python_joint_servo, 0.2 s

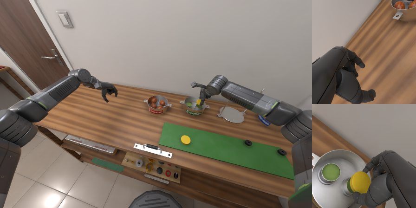R joints 81 55 -80 87 52 -67 58, 603 -365 77, 0 -1 -100, 94 -35 0, 30, tips 15 15 124, 15 76 125, 6 45 65, -10 42 57, -22 42 52. L joints 85 34 -78 55 95 -58 -25, 671 226 98, 0 0 -100, -76 65 0, 35, tips 15 -12 124, 15 -81 125, 6 -43 74, -10 -40 66, -21 -39 60. Torso joints 264. Base. Head -6 39. Camera 111 -9 539, 73 -8 -68, -10 -99 1
right.servo_j([1.416, 0.961, -1.401, 1.514, 0.904, -1.176, 1.016])
right.gripper.move(0.030)
right.move_thumb(0.015, 0.015, 0.124)
right.move_index(0.015, 0.076, 0.125)
right.move_middle(0.006, 0.045, 0.065)
right.move_ring(-0.010, 0.042, 0.057)
right.move_little(-0.022, 0.042, 0.052)
left.servo_j([1.489, 0.595, -1.353, 0.958, 1.651, -1.013, -0.435])
left.gripper.move(0.035)
left.move_thumb(0.015, -0.012, 0.124)
left.move_index(0.015, -0.081, 0.125)
left.move_middle(0.006, -0.043, 0.074)
left.move_ring(-0.010, -0.040, 0.066)
left.move_little(-0.021, -0.039, 0.060)
torso.move(0.264)
base.move(0.000, 0.000, 0.000)
head.move(-0.102, 0.683)

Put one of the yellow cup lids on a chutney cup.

right.servo_j([1.378, 0.990, -1.411, 1.583, 0.796, -1.138, 1.101])
right.gripper.move(0.014)
right.move_thumb(0.015, 0.022, 0.123)
right.move_index(0.016, 0.069, 0.125)
right.move_middle(0.006, 0.044, 0.065)
left.servo_j([1.489, 0.596, -1.353, 0.960, 1.650, -1.013, -0.434])
left.gripper.move(0.036)
left.move_index(0.015, -0.082, 0.125)
left.move_middle(0.006, -0.044, 0.074)
head.move(-0.103, 0.683)
